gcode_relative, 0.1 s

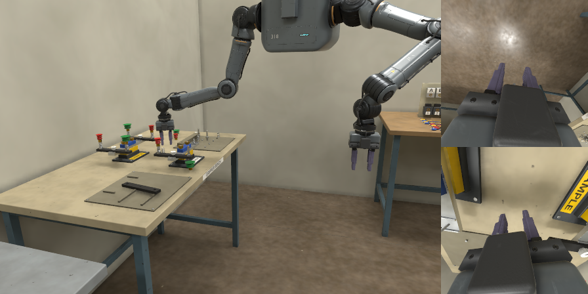R 214 -653 71, -1 1 -100, 62 -78 -2, 35. L 301 371 137, 0 0 -100, 30 -96 0, 41. Base. Camera 1493 581 544, -79 -54 -28, -56 83 -3

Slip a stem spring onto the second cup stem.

T1 G91 G1 X-4.0 Y-8.1 Z-3.2 A-0.1 B-0.2 C4.0 S34.8
